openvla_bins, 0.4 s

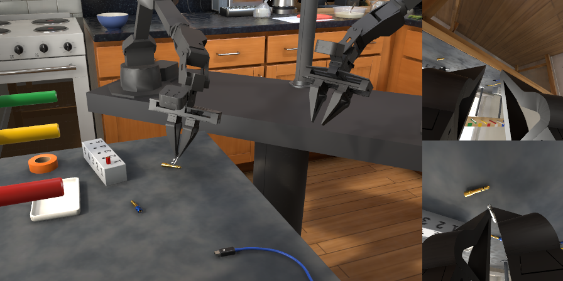R -71 24 900, -19 97 16, 95 22 -22, 5. L 232 -49 908, -45 89 -10, 71 29 -64, 23. Camera 433, 0 -92 -40

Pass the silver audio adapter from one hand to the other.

137 138 117 103 169 155 0 128 128 128 128 128 128 89
